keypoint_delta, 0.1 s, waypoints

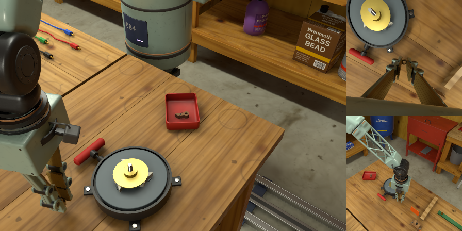R -239 604 372, 0 100 -1, -23 -1 -97, 16. Camera 660, 0 70 71, 100 1 0

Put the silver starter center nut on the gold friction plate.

R523480509491500487509500517
